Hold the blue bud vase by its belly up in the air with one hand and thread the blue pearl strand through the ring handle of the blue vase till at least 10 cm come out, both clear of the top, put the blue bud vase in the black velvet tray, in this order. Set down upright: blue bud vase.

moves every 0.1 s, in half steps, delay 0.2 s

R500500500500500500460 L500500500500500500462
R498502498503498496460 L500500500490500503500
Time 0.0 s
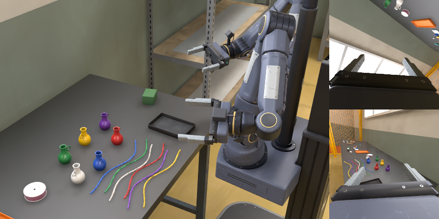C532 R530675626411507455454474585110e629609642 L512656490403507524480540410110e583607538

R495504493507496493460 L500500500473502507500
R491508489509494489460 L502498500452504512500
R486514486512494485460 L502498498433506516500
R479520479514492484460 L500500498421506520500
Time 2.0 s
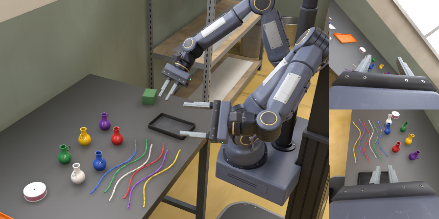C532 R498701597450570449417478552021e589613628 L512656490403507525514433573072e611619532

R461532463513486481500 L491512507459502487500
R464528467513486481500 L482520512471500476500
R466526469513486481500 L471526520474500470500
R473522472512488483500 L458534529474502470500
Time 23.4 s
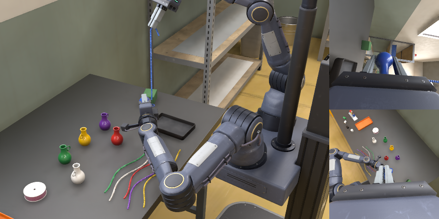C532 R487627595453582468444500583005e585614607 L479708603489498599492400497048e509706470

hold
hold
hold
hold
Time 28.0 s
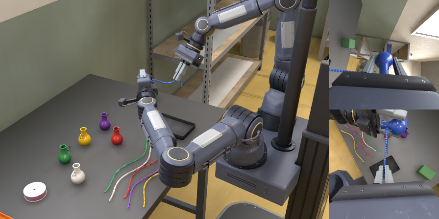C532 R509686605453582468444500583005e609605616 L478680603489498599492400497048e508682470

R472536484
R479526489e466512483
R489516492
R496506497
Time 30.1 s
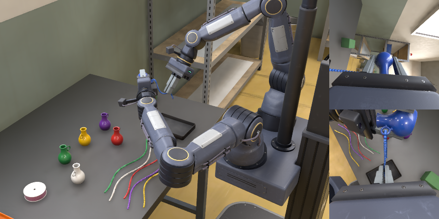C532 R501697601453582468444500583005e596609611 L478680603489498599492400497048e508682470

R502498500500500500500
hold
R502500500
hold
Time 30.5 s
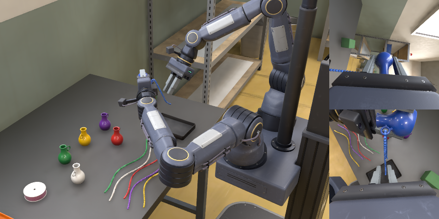C532 R501697601452582468444500583025e596609611 L478680603489498599492400497048e508682470

R506498501
R513494506
R526488514 L502498500498500498500
R545480524 L504500501495500489500
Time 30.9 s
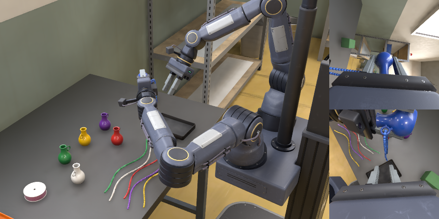C532 R501697601453582468444500583029e596609611 L478680603489498599492400497048e508682470

R562474534 L506502501490498481500
R577474542 L508502501485496474500
R589476548 L508504501482494469500
R594480555 L508504501482492465500
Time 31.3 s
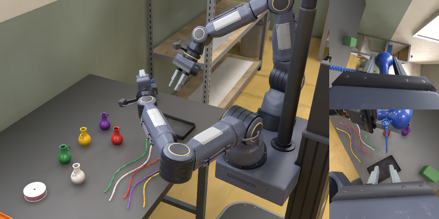C532 R510694606452582468444500583029e605606615 L478681603488502599484401500048e509677470

R595484557 L508506501483492463500
R594488555 L510506501482490465500
R594490553 L512504502482490465500
R584492549 L516506500482488467500
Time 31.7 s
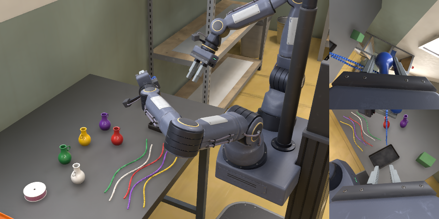C532 R528689616452582468444500583029e625606627 L480682603486518597461409511048e513657473

R566494539 L516506500484486468500
R545494526 L518506500484484468500
R528496516 L520506501484484468500
R513498508502500500500 L522506501484484470500
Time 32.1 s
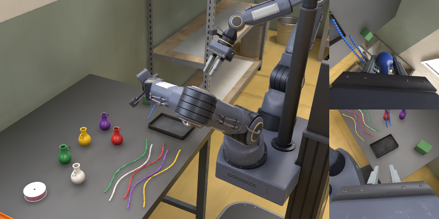C532 R545688626452582467444500583029e647614645 L482684603484534593438423517048e522637481

L522506499484482470500
L524508499484480470500
L526508499484478470500
L526506499484478472500
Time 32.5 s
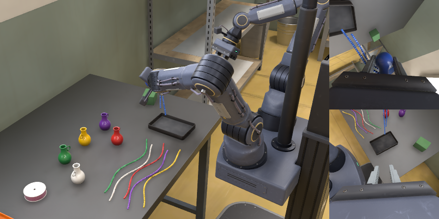C532 R548688628452582468444500583029e651617648 L486685603482548586421442517048e533621494

L526506499484478472500
R502498498 L528506500484476472500
L528508500485476474500e532484530
L528506500485474474500e538484537
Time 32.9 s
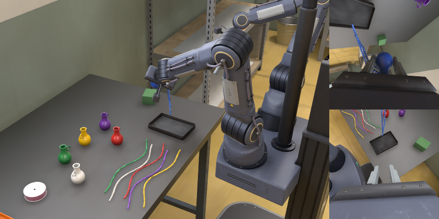C532 R548688628452582468444500583029e651617648 L491687603481563576408462509048e547610508

L524506499485472476500
L522506499483470476500
L522506499483470476500
L521504497485470478500
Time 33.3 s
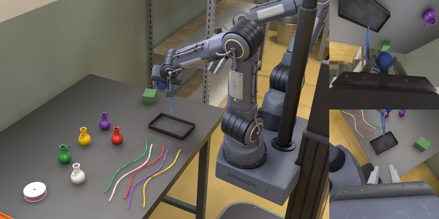C532 R548687628452582468444500583029e651617648 L497689603481574565402480494048e556606517

L521504497486470480500
L519504496484470482500
L517504496484468482500
L513504496484468484500
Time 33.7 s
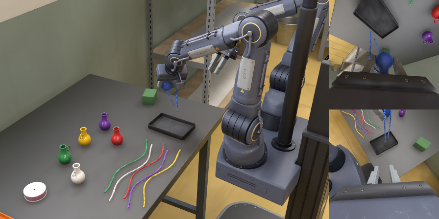C532 R548687628452582468444500583029e651617648 L501690603481584551404494474048e569605533

L511502493484468486500
L511502493484468486500
L509500495485466488500
L507500493485464488500
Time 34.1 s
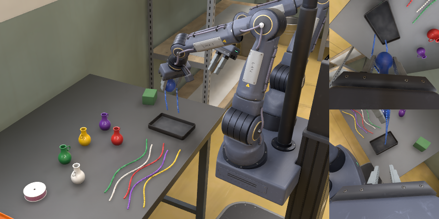C532 R548687628452582468444500583029e651617648 L504692602482592536412501452048e579607549

L507500493485466490500
L505500495487474492500
L503500494491480495500
L503500496494488497500
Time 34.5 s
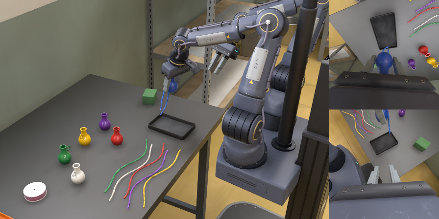C532 R548687628452582468444500583029e651617648 L506692602483596521427501432048e585613562

hold
hold
hold
hold
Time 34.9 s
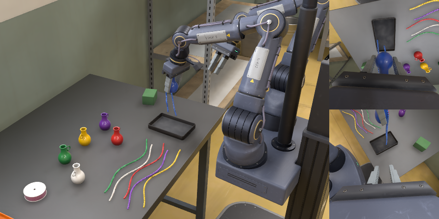C532 R548687628452582468444500583029e651617648 L506692601483598514434500425048e587615567

L501498496
R499498496 L499498496
R499498494 L499498496
hold
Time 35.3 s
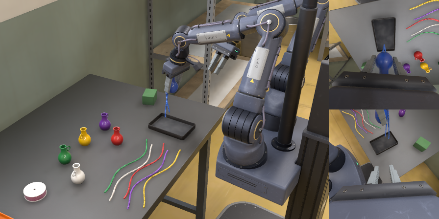C532 R548687628452582468444500583029e651617648 L506692601483598514434500425048e587615567

hold
R502500498
hold
hold
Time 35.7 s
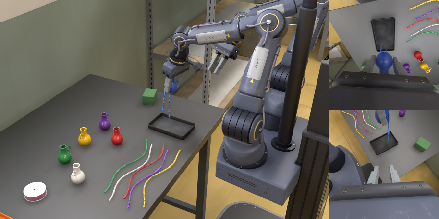C532 R548687628452582468444500583029e651617648 L506692601483598514434500425048e587615567

hold
hold
hold
hold
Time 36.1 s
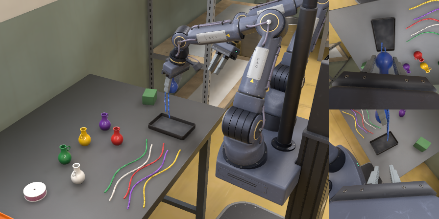C532 R548688628452582468444500583029e651617648 L506692601483598514434500425048e587615567

hold
hold
hold
hold
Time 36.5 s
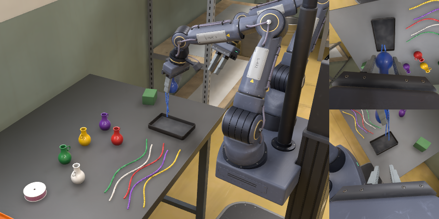C532 R548687628452582468444500583029e651617648 L506692601483598514434500425048e587615567

hold
hold
hold
hold
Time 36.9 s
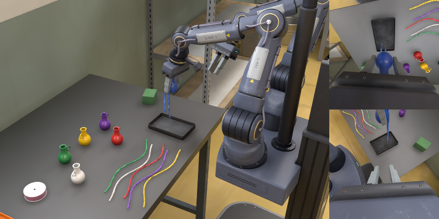C532 R548687628452582468444500583029e651617648 L506692601483598514434500425048e587615567

hold
hold
hold
L500506498
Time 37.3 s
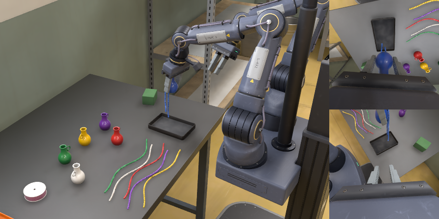C532 R548688628452582468444500583029e651617648 L506692601483598514434500425048e587615567

L498516498
L496532499
L494548503e480502514
L491562505
L489572505
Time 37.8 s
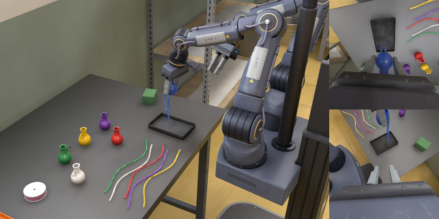C532 R548687628452582468444500583029e651617648 L505696601483598514434500425048e585615568

L489574505
L491578505
L494574501
L501568496
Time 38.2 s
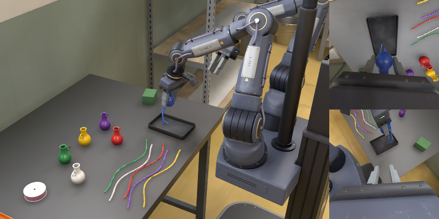C532 R548687628452582468444500583029e651617648 L503711603484598514434499425048e579617575

L515556490
L529548482
L537534477e497492490
L538526475e500490484
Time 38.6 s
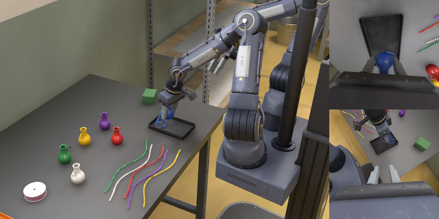C532 R548688628452582468444500583029e651617648 L503726603483598514434500425048e572620580

L533524480e498492488
L524524483e494498497
L513518490e490500503
L507514495
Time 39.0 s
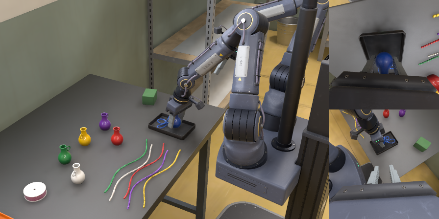C532 R548688628452582468444500583029e651617648 L510733598483597514434500425048e572618578

hold
L502502498
hold
hold
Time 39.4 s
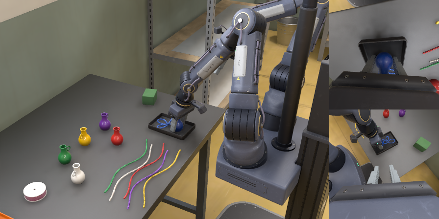C532 R548687628452582468444500583029e651617648 L512736597483597514434500425048e570618579

L502502498500500500516
hold
hold
R500498498
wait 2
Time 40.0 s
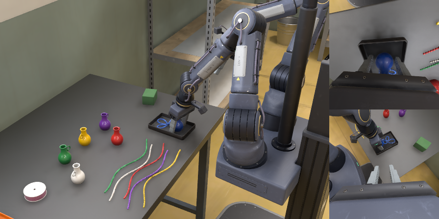C532 R548688628452582468444500583029e651617648 L512736597483598514434500425064e570618579

Le493498495
Le484492486
Le476488481
L500494498
L501484496
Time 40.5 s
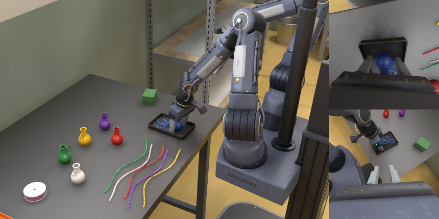C532 R548687628452582468444500583029e651617648 L512736597483598514434500425064e569618578

L504468497
L507448495
L507426493
L509412489
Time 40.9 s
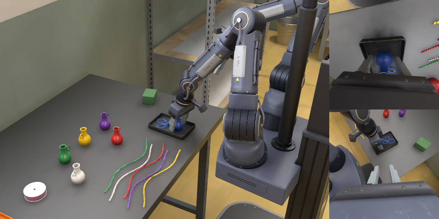C532 R548687628452582468444500583029e651617648 L512733597483598514434500425064e570616575

L519406480e569488436
L530410468e557480407
R500498498500500500500 L536424454e546480395
L539442449
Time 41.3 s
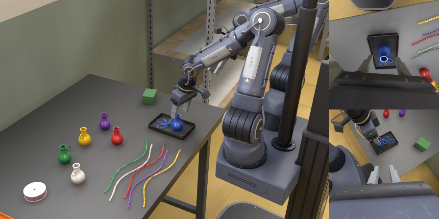C532 R548688628452582468444500583029e651617648 L515716595483597515434500425064e584613564

L534462458
L524478471
L512488483
L505494491
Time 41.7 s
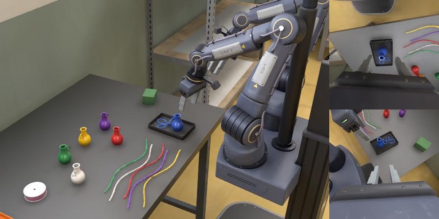C532 R548687628452582468444500583029e651617648 L522703586483597515434500425064e594611545

hold
hold
hold
hold
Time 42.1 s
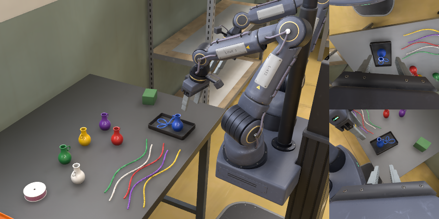C532 R548687628452582468444500583029e651617648 L523701584483597514434500425064e597612543

hold
hold
hold
hold
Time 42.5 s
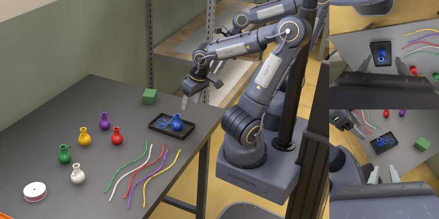C532 R548687628452582468444500583029e651617648 L523701584483598514434500425064e597612543

hold
hold
hold
hold
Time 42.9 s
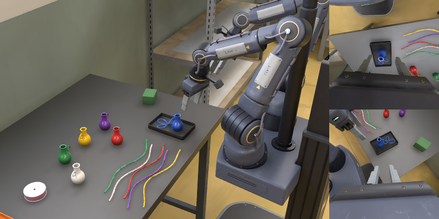C532 R548687628452582468444500583029e651617648 L523701584483598514434500425064e597612543

done
